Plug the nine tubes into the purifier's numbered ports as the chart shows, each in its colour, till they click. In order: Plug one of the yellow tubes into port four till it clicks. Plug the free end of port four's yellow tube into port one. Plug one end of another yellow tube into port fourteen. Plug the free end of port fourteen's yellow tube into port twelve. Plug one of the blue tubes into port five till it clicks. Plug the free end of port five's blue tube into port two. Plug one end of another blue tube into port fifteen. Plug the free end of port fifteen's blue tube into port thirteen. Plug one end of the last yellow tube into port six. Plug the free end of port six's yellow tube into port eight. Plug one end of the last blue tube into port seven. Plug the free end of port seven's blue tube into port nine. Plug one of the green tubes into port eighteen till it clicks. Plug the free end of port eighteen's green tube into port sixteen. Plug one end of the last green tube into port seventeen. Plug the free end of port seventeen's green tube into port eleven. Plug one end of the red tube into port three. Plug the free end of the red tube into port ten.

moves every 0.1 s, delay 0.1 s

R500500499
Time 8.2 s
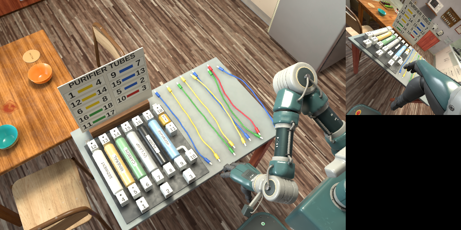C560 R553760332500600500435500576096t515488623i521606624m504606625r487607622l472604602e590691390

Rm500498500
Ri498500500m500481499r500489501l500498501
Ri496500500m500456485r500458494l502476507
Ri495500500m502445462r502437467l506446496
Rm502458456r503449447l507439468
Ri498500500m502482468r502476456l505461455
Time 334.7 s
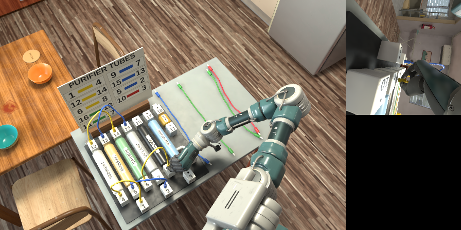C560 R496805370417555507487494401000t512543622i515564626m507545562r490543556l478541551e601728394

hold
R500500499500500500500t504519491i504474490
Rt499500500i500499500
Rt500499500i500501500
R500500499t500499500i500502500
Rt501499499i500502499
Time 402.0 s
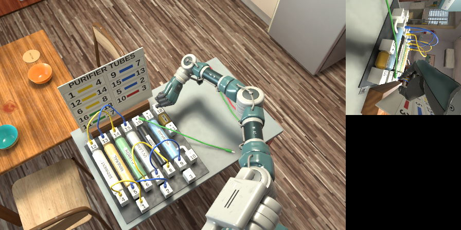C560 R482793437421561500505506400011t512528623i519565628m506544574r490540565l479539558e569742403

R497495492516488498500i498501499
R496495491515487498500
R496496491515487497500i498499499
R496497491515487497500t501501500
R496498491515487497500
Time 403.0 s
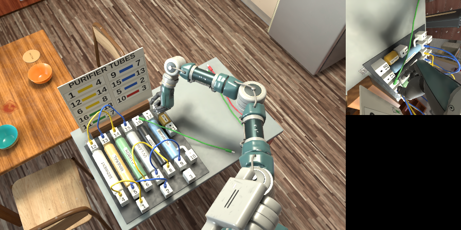C560 R478792430426568500547551428010t515529625i515564625m506544574r490540566l479539559e569736404

R497499492515486497500
R497499492514486497500
R498500492514486497500
R498500492514486498500
R498500493514486498500
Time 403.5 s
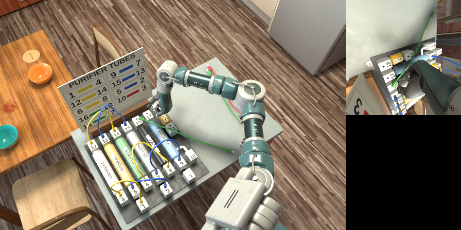C560 R477792427430571500564563457010t515529625i515564625m506544574r490540566l479539559e568735404

R498500493514486497500
R498500493514486497500
R499501493514486497500
R499501494514486498500
R499500494514485498500
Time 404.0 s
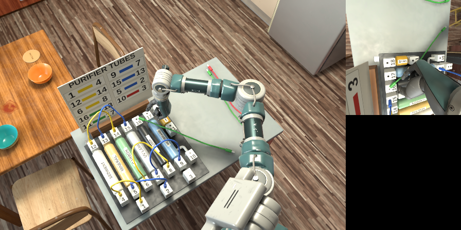C560 R476793424433574500573567487010t515529625i515564625m506544574r490540566l479539559e568734404

R498500494513485498500
R498501495513485497500
R498501496513485498500
R499501496513485498500
R500501496513485498500e503497500
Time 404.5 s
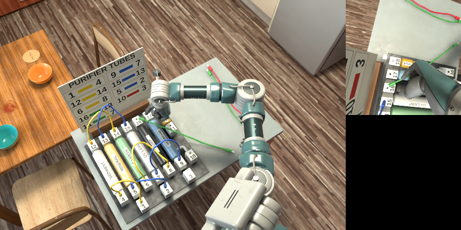C560 R475793423436576500574562525010t515529625i515564625m506544574r490540566l479539559e568734404

R499501496513485498500e502498500
R498500498513485499500e503498500
R498501498513485499500
R498501499513485499500
R499502499513484499500
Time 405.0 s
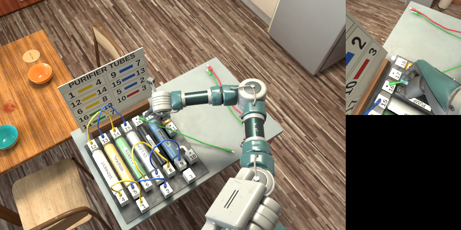C560 R474794422437578501564551557010t515529625i515564625m506544574r490540566l479539559e569733404

R498503500512484500500
R497503501512484500500
R495503502512484500500
R495505502512484501500
R493509502512485501500
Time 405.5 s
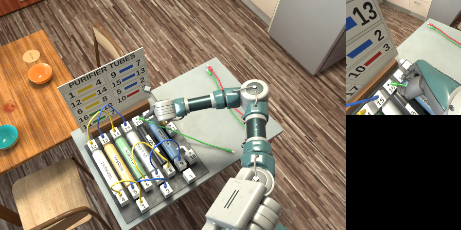C560 R473796423438578500547538580010t515529625i515564625m506544574r490540566l479539559e571734404

R491513502511486501500
R492510501507491501500
R497505499503496501500
hold
hold
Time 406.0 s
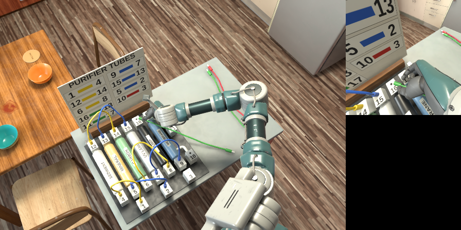C560 R469801424437577499532528591010t515529625i515564625m506544574r490540566l479539559e572735403

hold
R496506498500502499500
R493513496500503499500
R492515495
R494510496500501499500
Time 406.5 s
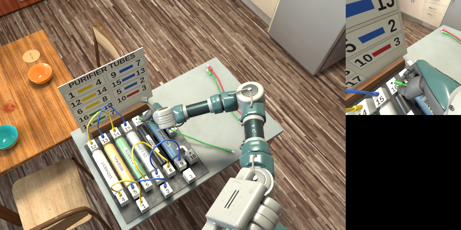C560 R467805423437578500535527590010t515529625i515564625m506544574r490540566l479539559e568738404

R495506496
R496505497i500501500
hold
hold
R501500498
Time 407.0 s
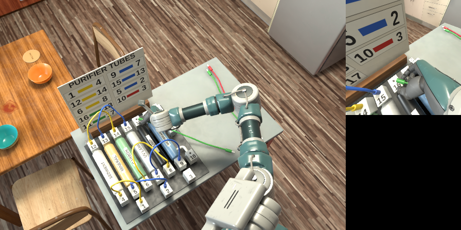C560 R465807422438578500535527590009t515529625i516563625m506544574r490540566l479539559e565739404

Ri499503501
hold
Ri499503501
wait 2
Rt500506500i500495500
hold
Rt500506500i500494500
Rt500506500i501494500
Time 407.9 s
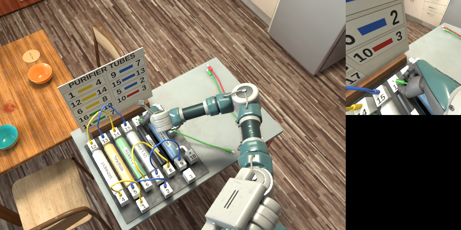C560 R466807422438578500535527590003t515534625i516560626m506544574r490540566l479539559e566739404

Rt501505499i501495499
Rt501513495i502487495m500500498r500500498l500500498
Rt502520492i503480491m500500497r500500497
Rt503523490i504478490m500500497l501500497
R500499499t503524490i504478490m500500497r500500497
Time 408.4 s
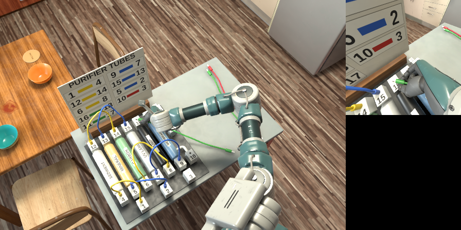C560 R466807422438578500535527590000t515536624i516557625m506544572r490540563l479539557e566739404

Rt503524490i504477490m500500497r500500497l501501498
Rt503524490m500500497l501500498
Ri502476489m500500497r500500497l500500498
Rt504525490m500500497l500500498
Rt503519493i501481492
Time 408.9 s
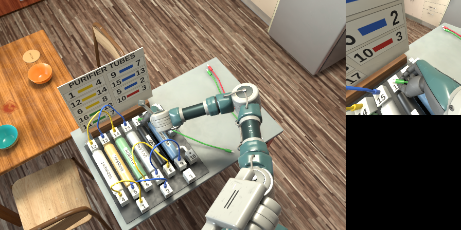C560 R466807422438578500535527590000t515537624i518557626m507544567r490540559l479540554e565739404

Rt501507498i500493498m500500501r500500501l501500500
Rt500499500i501500500m500500502l501500501
Rt500499500i501501500
Rt500498500i501502500l500500501
Rt500498500i501502500
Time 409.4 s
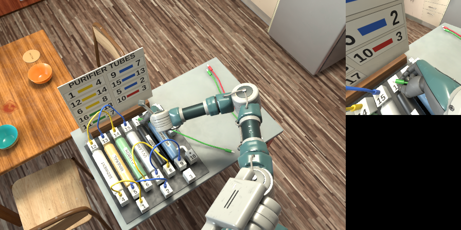C560 R466807422438578500535527590003t514534624i517560626m507544568r490540560l479540555e565739404

Rt500496500i500504500m500500501r500500501l500500501
Ri499503500m500500503r500500502l500500502
Ri498502500m500500504r500501503
Rm500500504r500501503l500500502
Rm500500503r500500502l500500502
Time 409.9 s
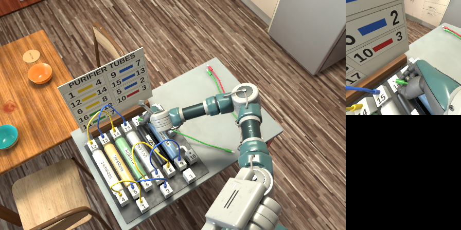C560 R466807422438578500535527590008t514530624i516563626m507544572r490541563l479540557e565739404

Rt501500500i499501499r499500502
Ri498501499l500500502
Rr500500502
hold
R501499499l501499500
R501498500
Ri499502501
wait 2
